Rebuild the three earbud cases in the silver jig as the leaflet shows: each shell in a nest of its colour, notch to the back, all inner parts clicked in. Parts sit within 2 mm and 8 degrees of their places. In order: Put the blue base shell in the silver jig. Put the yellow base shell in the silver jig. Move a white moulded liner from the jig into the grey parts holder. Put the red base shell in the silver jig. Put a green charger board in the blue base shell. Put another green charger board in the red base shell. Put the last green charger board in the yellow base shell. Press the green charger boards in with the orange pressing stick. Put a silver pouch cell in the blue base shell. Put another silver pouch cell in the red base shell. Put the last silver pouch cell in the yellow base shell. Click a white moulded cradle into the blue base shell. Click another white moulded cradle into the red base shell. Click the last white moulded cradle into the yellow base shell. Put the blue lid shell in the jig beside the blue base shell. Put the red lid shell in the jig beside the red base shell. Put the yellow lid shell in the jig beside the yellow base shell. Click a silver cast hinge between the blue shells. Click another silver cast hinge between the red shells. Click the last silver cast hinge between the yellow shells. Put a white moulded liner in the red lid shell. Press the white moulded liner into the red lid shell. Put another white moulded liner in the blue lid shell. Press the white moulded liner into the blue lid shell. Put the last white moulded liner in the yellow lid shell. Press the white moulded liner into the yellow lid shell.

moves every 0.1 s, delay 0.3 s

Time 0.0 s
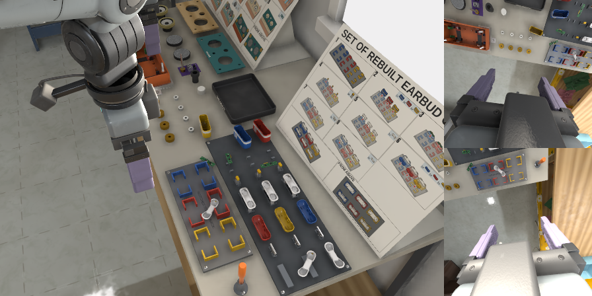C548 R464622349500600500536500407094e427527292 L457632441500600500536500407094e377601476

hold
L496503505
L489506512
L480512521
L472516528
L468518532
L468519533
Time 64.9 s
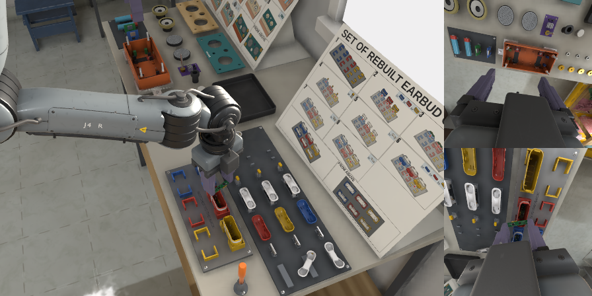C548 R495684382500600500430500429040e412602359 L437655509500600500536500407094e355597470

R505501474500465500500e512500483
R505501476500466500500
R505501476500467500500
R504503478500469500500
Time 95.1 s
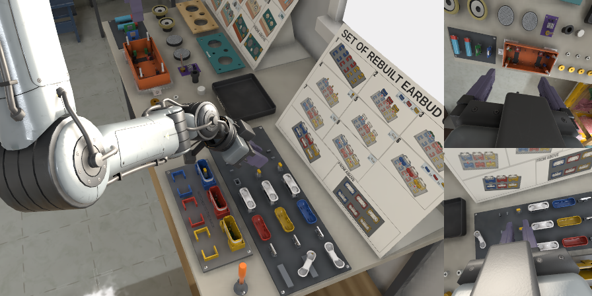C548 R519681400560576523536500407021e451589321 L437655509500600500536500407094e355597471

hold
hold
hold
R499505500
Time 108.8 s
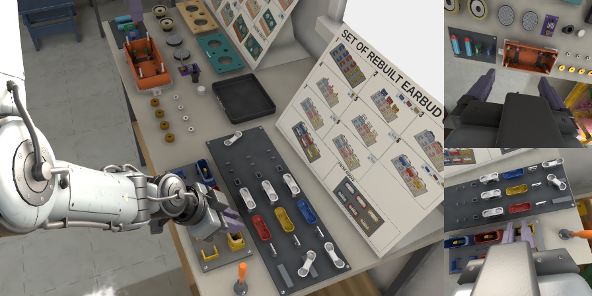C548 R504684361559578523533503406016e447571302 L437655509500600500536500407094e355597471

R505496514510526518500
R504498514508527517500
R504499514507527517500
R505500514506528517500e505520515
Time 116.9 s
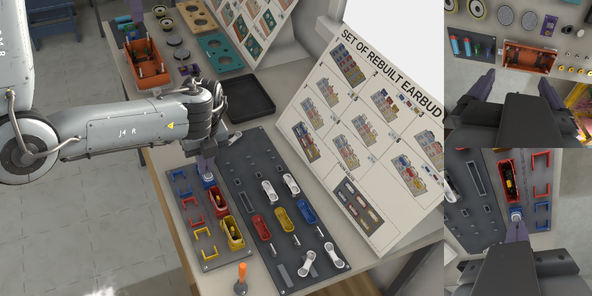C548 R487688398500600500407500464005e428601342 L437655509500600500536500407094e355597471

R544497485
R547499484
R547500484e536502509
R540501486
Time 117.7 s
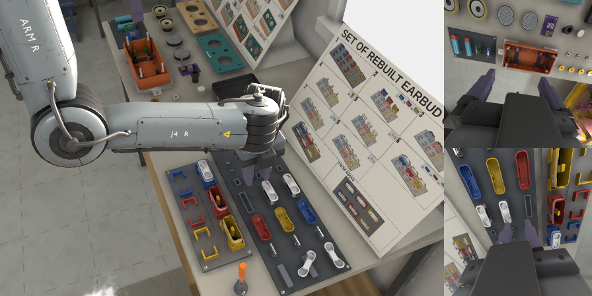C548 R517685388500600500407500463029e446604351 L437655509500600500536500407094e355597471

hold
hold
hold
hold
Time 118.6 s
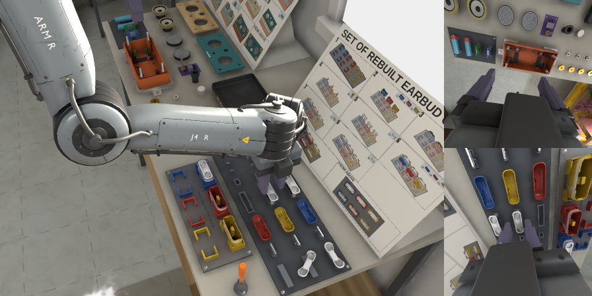C548 R523689386500600500407500463029e452603351 L437655509500600500536500407094e355597471

hold
hold
R500500500500501500483
hold
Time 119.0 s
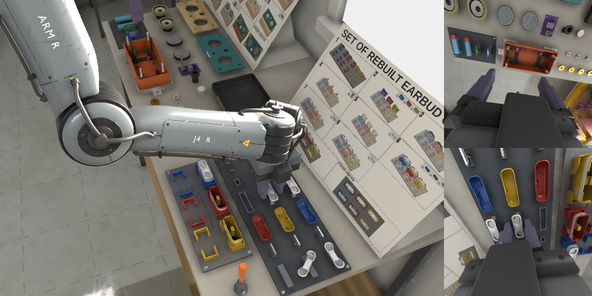C548 R523693385500600500407500463029e453603350 L437655509500600500536500407094e355597471

hold
hold
hold
hold
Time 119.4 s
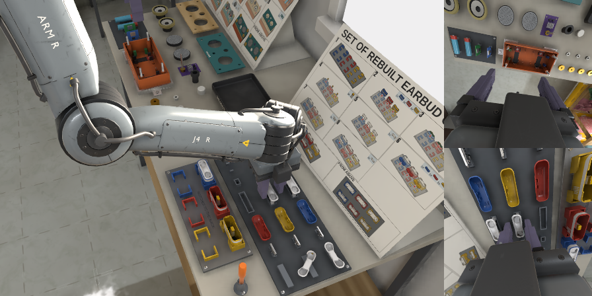C548 R523693385500600500407500464029e453603350 L437655509500600500536500407094e355597471

hold
R500501500500500500494
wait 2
R497489500
R493477499
R483472496e477504502
R471473493
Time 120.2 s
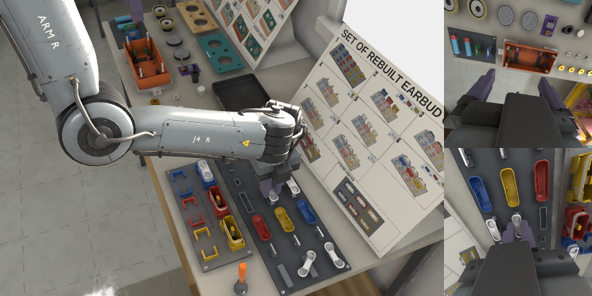C548 R523693385500600500407500464018e453603350 L437655509500600500536500407094e355597471

R460483489
R454494489
R458500490500499501500
R467503492e474492480
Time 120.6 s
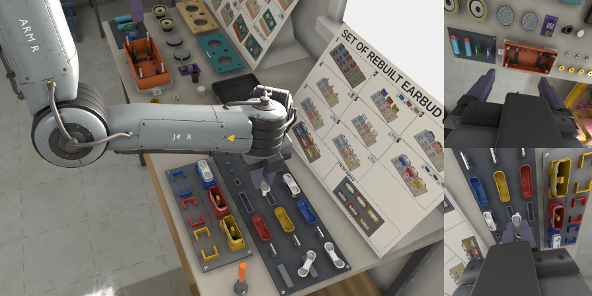C548 R516681384501600500407501464018e442604351 L437655509500600500536500407094e355597471

R478507495
R486508496
R493506498
hold
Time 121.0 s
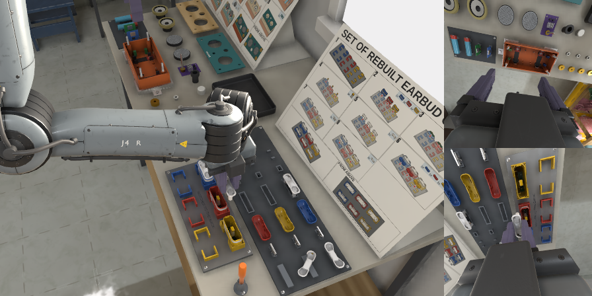C548 R498680379500600500407500463018e426602346 L437655509500600500536500407094e355597470

hold
hold
R500505501
R501511501500499500500
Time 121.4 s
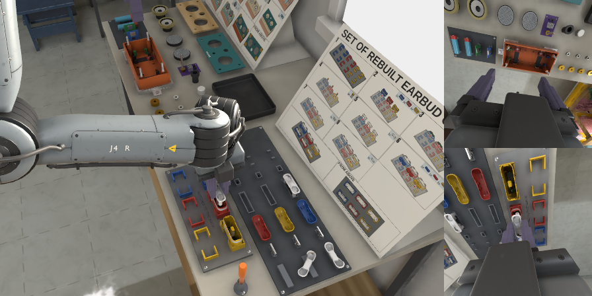C548 R494683378500600500407500464018e424600341 L437655509500600500536500407094e355597471

R501513500
R500511500501500500510
R500507500501500500506
R500502500500500499500
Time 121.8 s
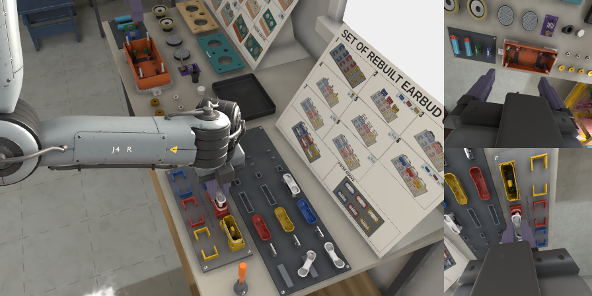C548 R494685379500600500407500463018e426600340 L437655509500600500536500407094e355597471

hold
hold
hold
hold
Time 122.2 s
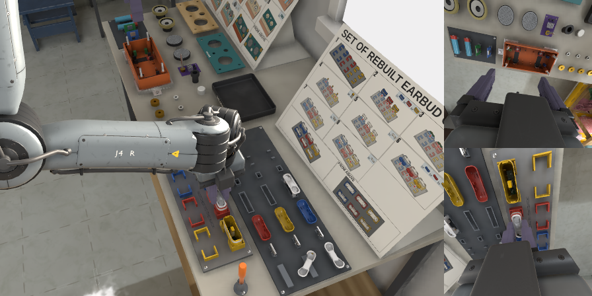C548 R494688378500600501407500463018e427600338 L437655509500600500536500407094e355597471

R500497500500501500500
R500495501499501500484
hold
hold
hold
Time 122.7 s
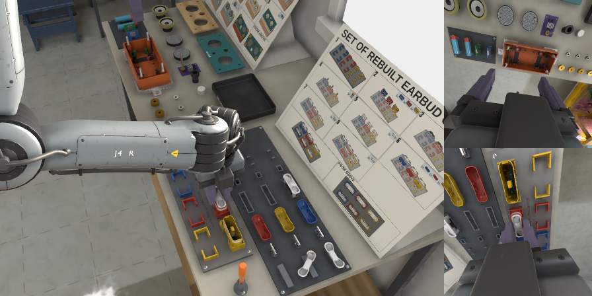C548 R494688378500600501407500463024e426600338 L437655509500600500536500407094e355597471

hold
R500501500
R500503500
hold
hold
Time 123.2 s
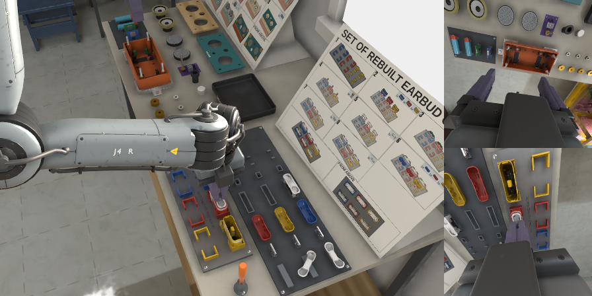C548 R494687379500600500407500464005e426600339 L437655509500600500536500407094e355597471

hold
R500503500
R500506500
R499507499
R498510499
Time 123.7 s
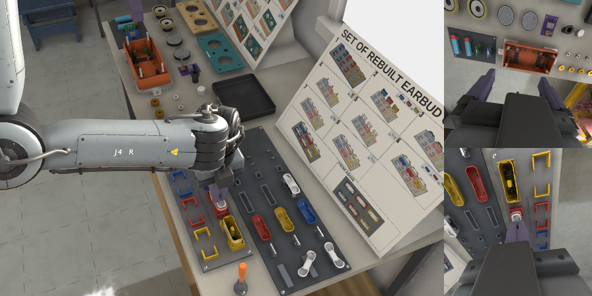C548 R494688379500600500407500464005e427600339 L437655509500600500536500407094e355597471

hold
hold
hold
R499502500
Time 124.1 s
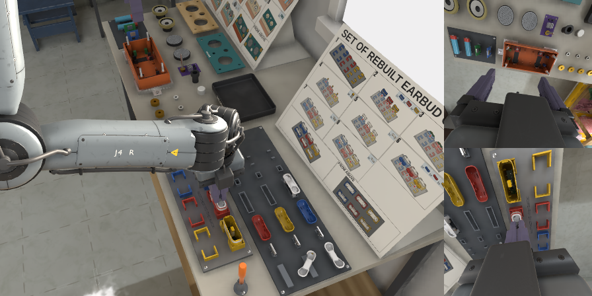C548 R494689379500600500407500464005e427599338 L437655509500600500536500407094e355597471

R501496500500500500524
R510492503e506503506
R521490506e515506512
R533493509e525508519
R541497511e533508522
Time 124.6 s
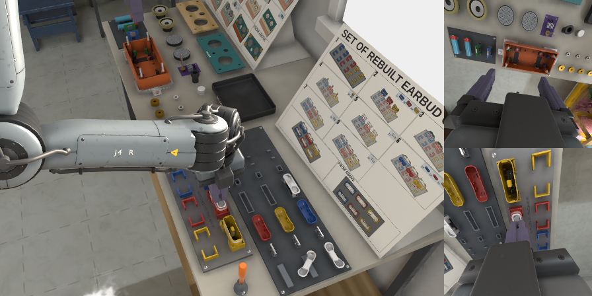C548 R494688379500600500407500464005e426600339 L437655509500600500536500407094e355597471

R544498512e539506521
R545499512e541502518
R544500512e541499516
R541501511e539496514
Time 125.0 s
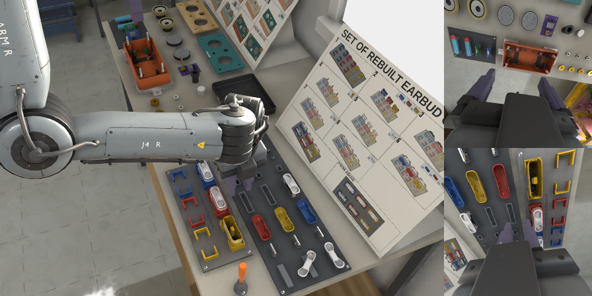C548 R508685383500600500407500464029e437603347 L437655509500600500536500407094e355597471

R533502509e532495510
R525503506
R516507504
R510509502
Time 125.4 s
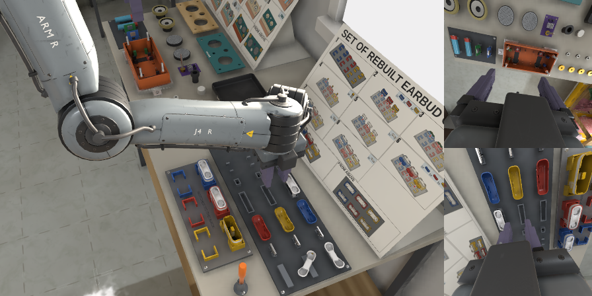C548 R527685388500600500407500464029e455603354 L437655509500600500536500407094e355597471

R504506501
hold
hold
R500500500
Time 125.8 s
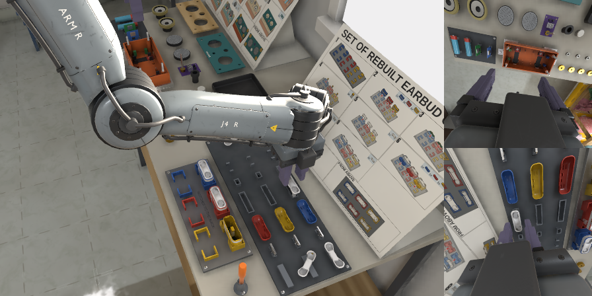C548 R535688390500600500407500464029e463601357 L437655509500600500536500407094e355597471

hold
R500503500
R500508501
R500511501
R500510500
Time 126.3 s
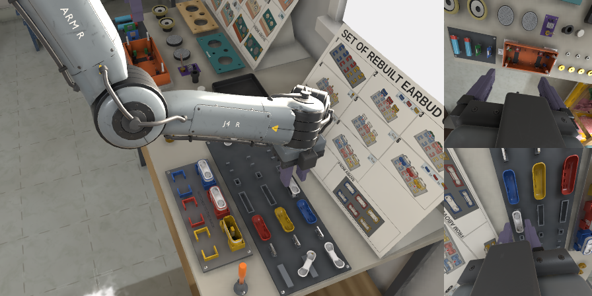C548 R536688390500600500407500464029e464601357 L437655509500600500536500407094e355597471

R500506499
R500502499
hold
R500500500500501500483
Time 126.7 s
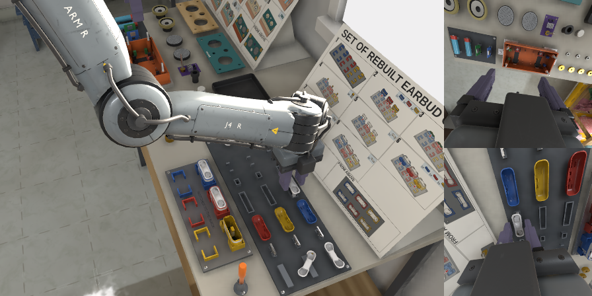C548 R536693390500600500407500464029e465601357 L437655509500600500536500407094e355597471

hold
hold
hold
hold
hold
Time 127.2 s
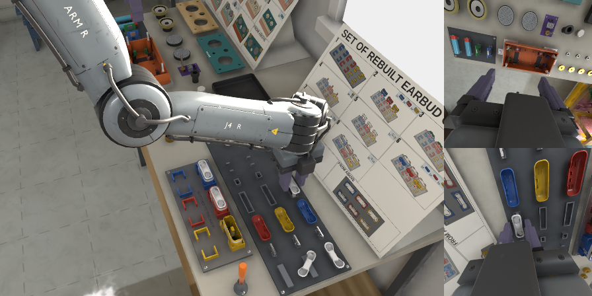C548 R536693390500600500407500464029e465600357 L437655509500600500536500407094e355597471

hold
R500500500500500500494
hold
hold
R498488499
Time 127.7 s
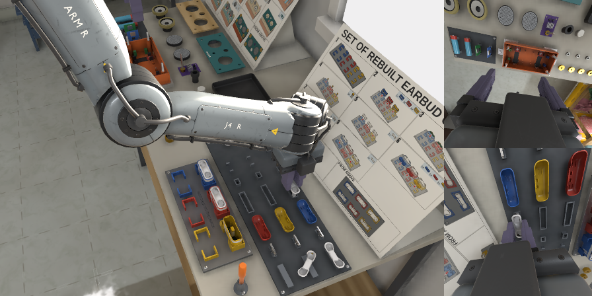C548 R536693390500600500407500464018e465600357 L437655509500600500536500407094e355597471

R494475496
R483471486
R473474476e467507493
R464485467e463505489
R460495463e461503485
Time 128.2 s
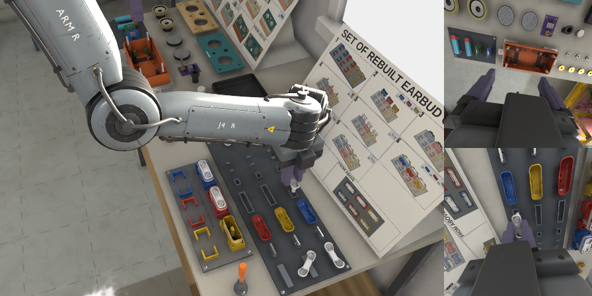C548 R534686389501600500407501464018e462602356 L437655509500600500536500407094e355597471

R459500463
R460500464
R465501468
R471504474
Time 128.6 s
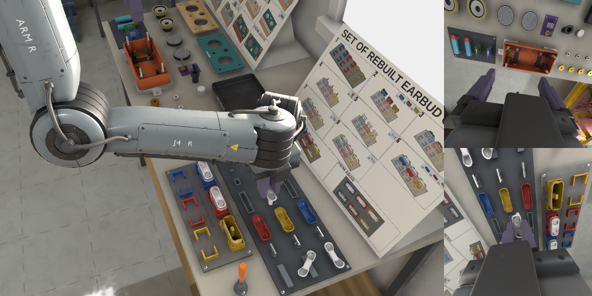C548 R518680374501600500407501464018e445604351 L437655509500600500536500407094e355597470

R480507482
R488508489
R495506495
hold
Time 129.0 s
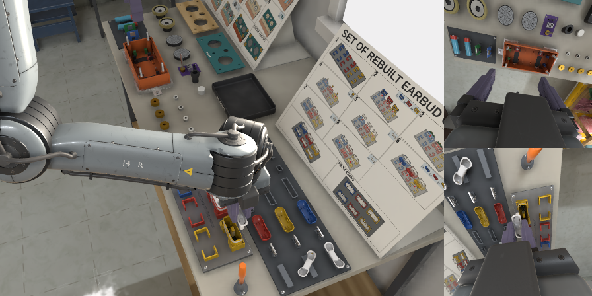C548 R504681361500600500407500464018e430602343 L437655509500600500536500407094e355597470

hold
hold
R500505501
R500511501501500501500
R500513500
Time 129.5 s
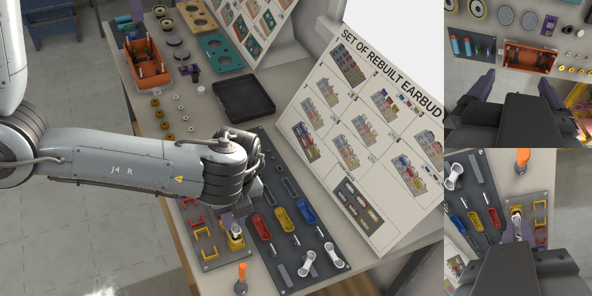C548 R502683359500600500407500464018e427600339 L437655509500600500536500407094e355597471

R501511500500499500510
R500507499500499499506
hold
R499500500
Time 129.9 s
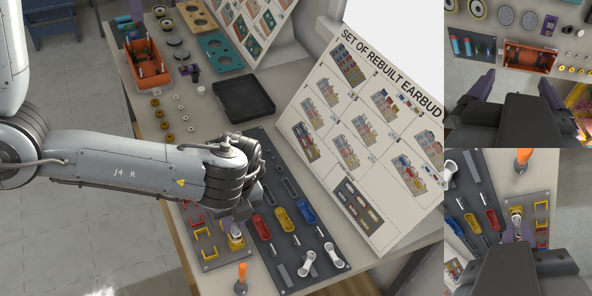C548 R502687360499600501407500464018e428600339 L437655509500600500536500407094e355597471

hold
hold
hold
R500498501499501500500
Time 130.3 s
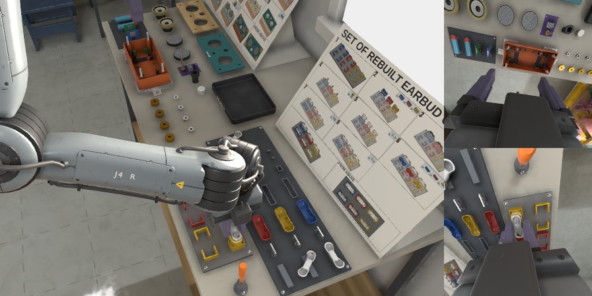C548 R502688359500600501407500463024e428599337 L437655509500600500536500407094e355597471

R500496501499501500483e500499499
R500496501
hold
hold
